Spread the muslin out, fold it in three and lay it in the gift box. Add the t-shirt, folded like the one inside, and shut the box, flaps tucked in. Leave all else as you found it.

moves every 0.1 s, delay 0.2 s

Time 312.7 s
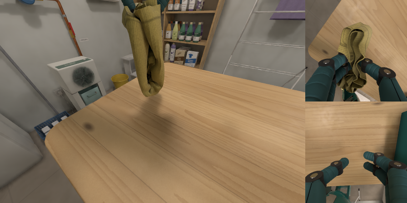C541 R579520249499600500582501443028t500477645i512522647m488522647e621448189 L500502312501600499599499513000t500508646i512494648m488494648e428460330 E534540

L503499499500487500500
L502499500500492500500
L501499500
hold
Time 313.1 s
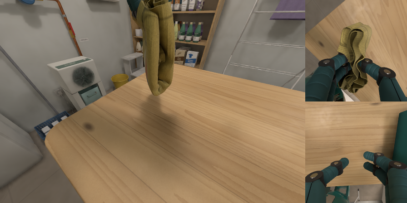C541 R580520249500600500582500443028t500477645i512522647m488522647e621448188 L502501311500600500594500533000t500508646i512494648m488494648e431459330 E534540

L500500500500500500500
L500500500
hold
hold
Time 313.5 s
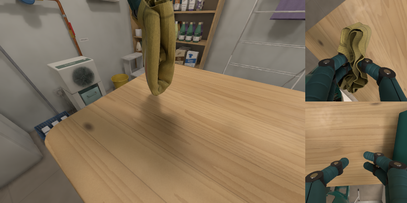C541 R580520249500600500582500443028t500477645i512522647m488522647e621448188 L502501312500600500594500535000t500508646i512494648m488494648e431459330 E534540

hold
hold
hold
hold
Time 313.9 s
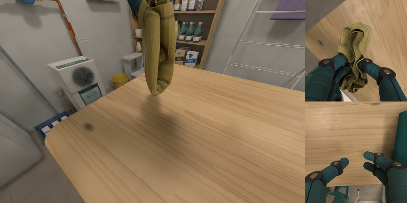C541 R580520249500600500582500443028t500477645i512522647m488522647e621448188 L502501311500600500594500535000t500508646i512494648m488494648e431459330 E534540

hold
hold
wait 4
L503499498500496500500
L507498496500491500500
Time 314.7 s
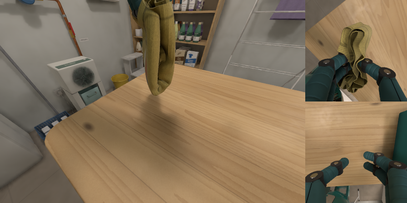C541 R580520249500600500582500443028t500477645i512522647m488522647e621448188 L502501311500600500594500535000t500508646i512494648m488494648e431459330 E534540

L510498494500486500500
L512498493500483500500
L514497493500482500500
L514496492500482500500
